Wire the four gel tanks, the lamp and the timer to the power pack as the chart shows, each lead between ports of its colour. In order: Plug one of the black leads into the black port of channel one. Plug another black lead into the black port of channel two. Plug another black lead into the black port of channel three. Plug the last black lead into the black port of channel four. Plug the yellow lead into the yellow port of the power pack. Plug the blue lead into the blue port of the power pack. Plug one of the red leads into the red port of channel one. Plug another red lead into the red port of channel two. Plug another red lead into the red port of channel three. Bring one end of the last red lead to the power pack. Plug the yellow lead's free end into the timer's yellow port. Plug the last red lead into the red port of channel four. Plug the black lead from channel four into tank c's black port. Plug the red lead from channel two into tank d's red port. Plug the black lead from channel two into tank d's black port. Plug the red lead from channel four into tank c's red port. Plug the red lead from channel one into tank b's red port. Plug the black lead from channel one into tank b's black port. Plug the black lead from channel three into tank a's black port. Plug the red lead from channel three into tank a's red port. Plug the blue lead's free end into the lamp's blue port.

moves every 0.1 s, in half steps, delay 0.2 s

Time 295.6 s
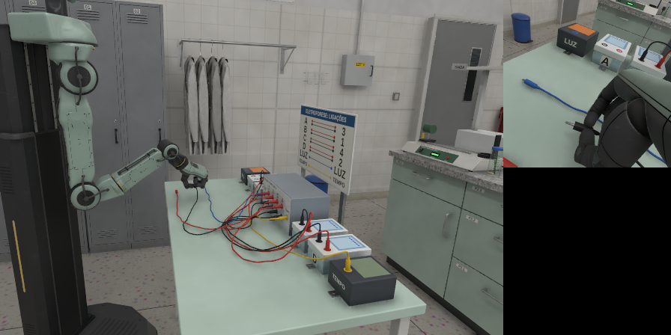C514 R443614616493594532590493542000t522542628i525566631m508554576r487551568e357602539

R549432526492476463500i501493496
R551448528491472461500t502510496i502491495
R550462530490472463500t502511495i502489494
R550474530490474463500t502513494i503488493
R551484528488474462500t502514493i503487492
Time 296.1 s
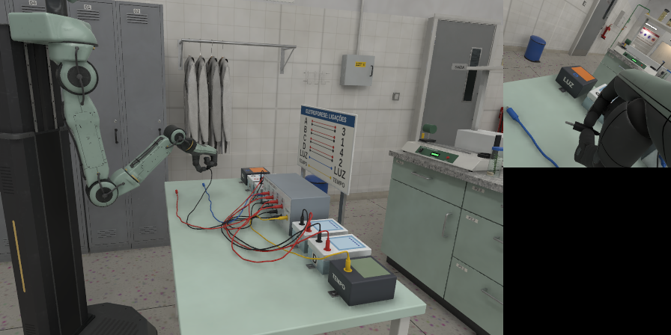C514 R456598623516595527573471562000t522543628i525566631m508554576r487551568e368602546

R551490528486474462500t502516492i502485491
R552494531487476460500t502516491
R552496533487476460500
R550498532484476461500
R550502530484476461500
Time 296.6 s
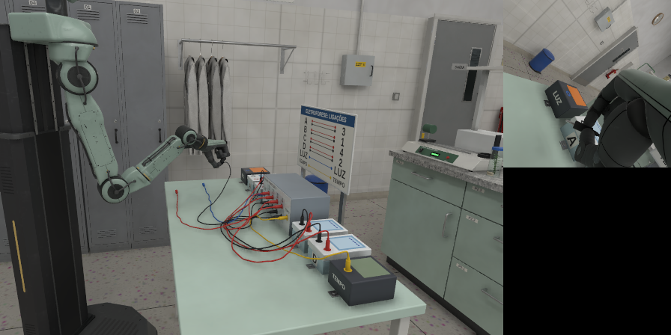C514 R474594632546586522538459583000t522543628i525566631m508554576r487551568e378600552

R550502532484478461500
R550502532485478460500
R550502532485478460500
R550504532483480459500
R550506534483480459500
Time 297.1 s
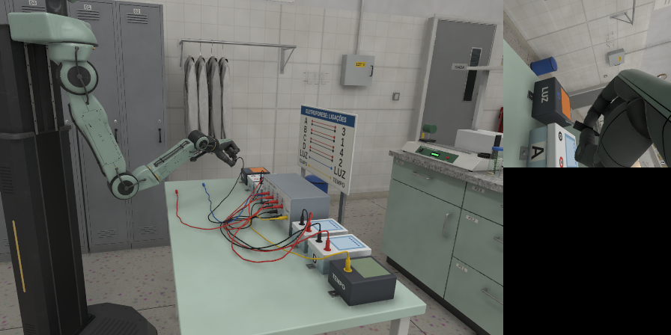C514 R489593641571567522503466594000t522543628i525566631m508554576r487551568e385597557

R549506536482482461500
R548508534482482461500
R544508531482484461500
R541512528483488465500
R528524521487490476500
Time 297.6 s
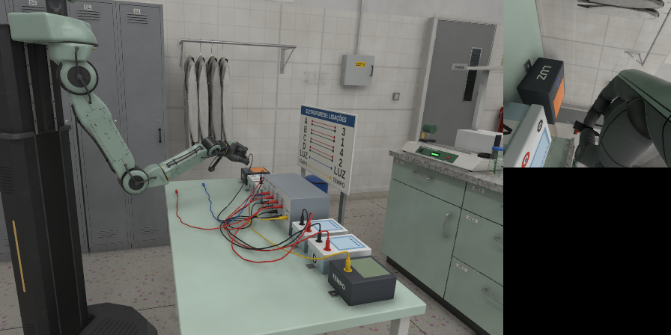C514 R503594650587543525479485597000t522543628i525566631m508554576r487551568e392594561

R516532512493494486500
R505524503497498493500
R500508500t502511495i502488493m500500499r500501499
Rt502509495i502490494
Rt502506497i502493496
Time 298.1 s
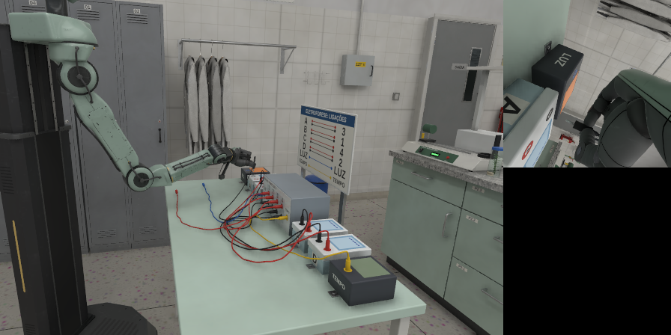C514 R509598654591530528472497596000t522543628i525566631m508554576r487552568e395592563

hold
hold
R500500500
hold
hold
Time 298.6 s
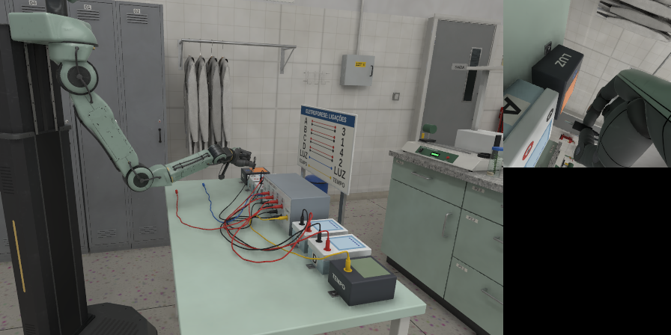C514 R508599654591530528472497596000t523543628i526566631m509554575r487552567e395592563

R500510500500500498500
R502522500501498496500
R502524500
R500518500
R498514500
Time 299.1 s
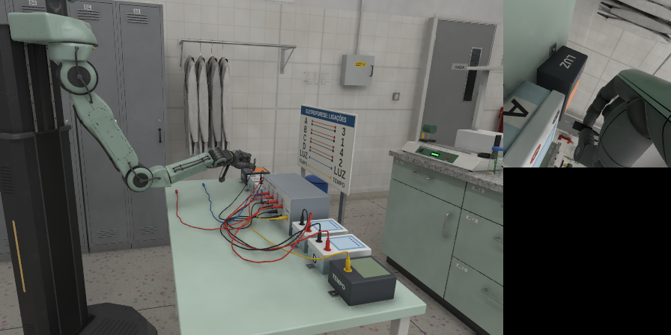C514 R509602654592529528471497596000t523543628i526566631m509554575r487552567e395592563

R498510500
R500508500
R500508500
R500508500
R498510500
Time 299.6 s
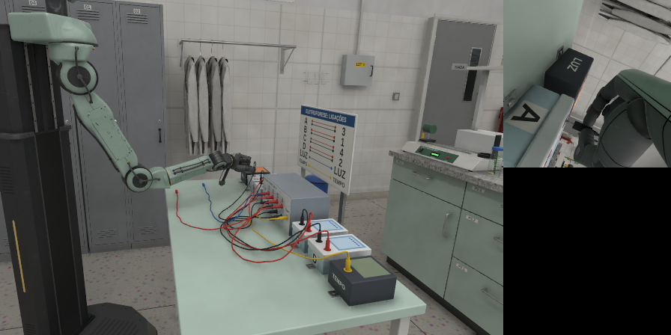C514 R509605654592528528471497596000t523542628i526566631m509554575r487552567e395593563

Rt502508496i501492495
R500506500t502510495i501490493
Rt502512495i501488493
Rt502513494i502487492
Rt503515493i503486491
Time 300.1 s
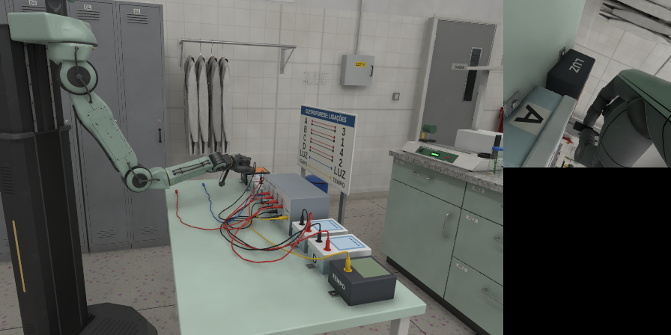C514 R509606654592528528471497596000t522542628i525566631m509554575r487552567e395593563

R500506500t503516492i503485490
R500510500
R500516498t503515492
R500516498
R499520496
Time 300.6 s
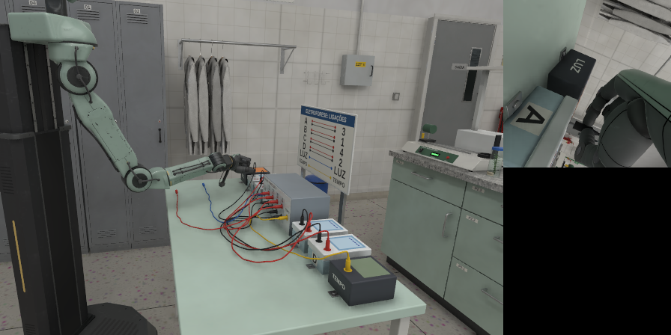C514 R509606654592528529471497596000t522543628i526566631m509554575r487552567e395593563

R499524498
R500526498
R500524498
R500520498
hold
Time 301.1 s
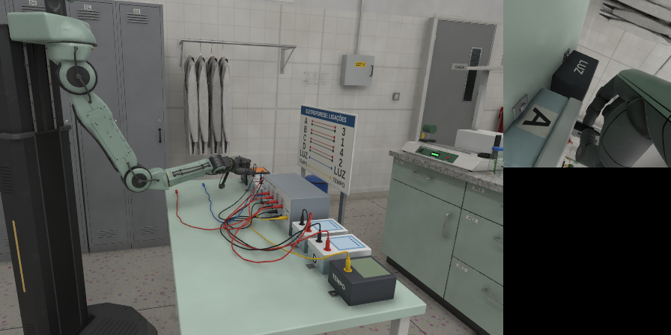C514 R509608654592528529471496596000t521543628i526567631m509554575r487552567e394593563

R500518498
hold
hold
R500512500
R500508500
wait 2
R500504500t504510496i501489494
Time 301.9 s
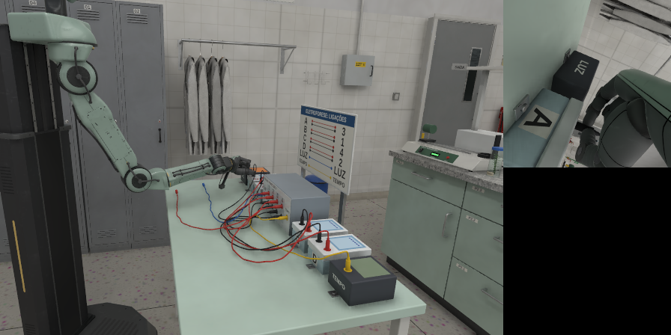C514 R509608654592528529471497596000t521543628i526567631m509554575r487552567e394593563

R500502500t501502499i500497499
R500502498t500499500i500501500
R499500498
R483494494t500499500i500501500
R463484489t500499500i500501500
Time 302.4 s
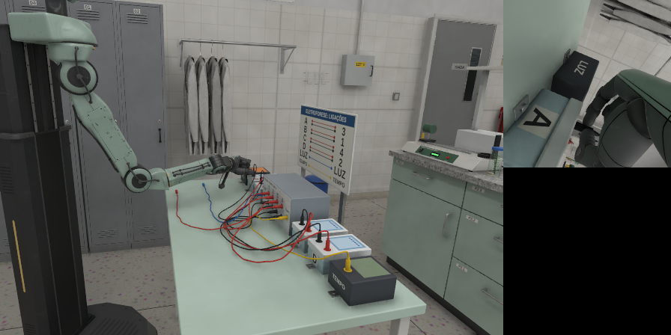C514 R508608654591529528471497596000t522542628i526568632m509554575r487552567e394593562

R445466481505502505500t500496500i499505500m500499503r500499503
R436450475509506512500t500493501i498509499m500499507r500497507
R440448474513508522500t501495500i498507499m499500508r500497508
R449454474519512531500m499500507r500498508
R449462472522516538500t501500500m500500507r500499506
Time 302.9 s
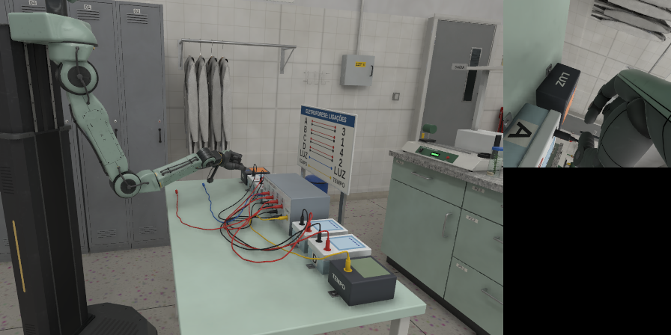C514 R494599648589536527475488596009t522536629i525576631m508553582r487549573e383598556

R444470468523518540500i499500500m500499505
R442474468523520542500m500499504
R440480468521520544500r500500501
R440484468521522544500m500500501
R440488468523524544500
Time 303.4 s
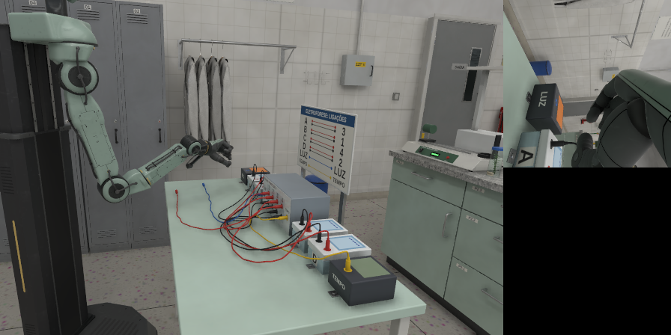C514 R477592639574563524501463593009t523536629i523576631m508552589r487548579e374600551

R437490469523526544500
R437490469521526544500
R439492469519526543500
R439498471519526543500
R437502471519528543500
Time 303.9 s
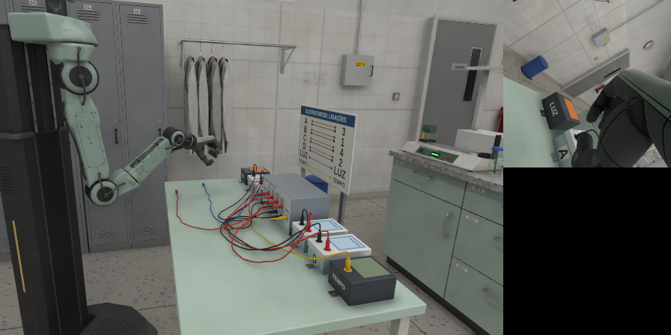C514 R459590630549584524540454579009t523536629i523576631m508552590r487548580e366602546

R437504471517530543500
R437514471517528543500
R439524471517530543500
R438542473512530544500
R438562473510530543500
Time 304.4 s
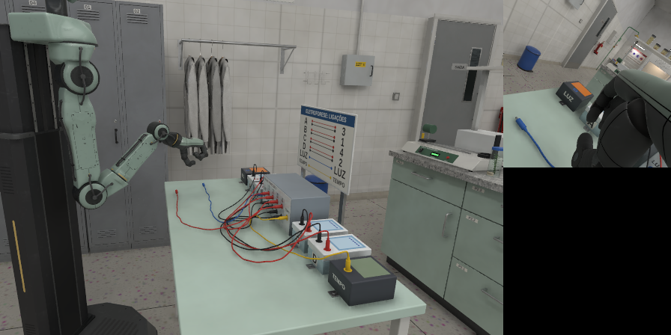C514 R440593622520593530576465555009t523536629i523576631m508552590r487548580e357602539

R444580475507528541500
R454588479504522536500
R462584485501518531500
R472572489499514522500
R481548492499508514500
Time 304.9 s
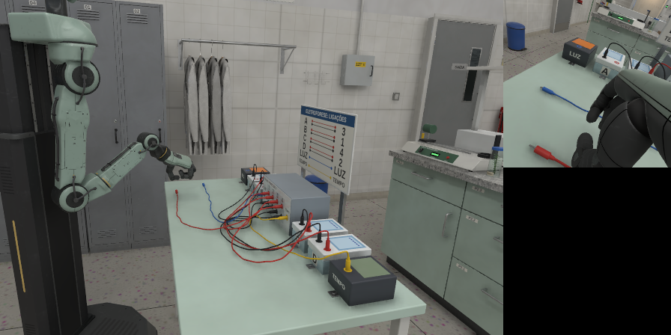C514 R425614616494594535595494532009t523536629i523576631m508552590r487548580e346601528

R491520494499504506500
R499504498
hold
hold
R496508516
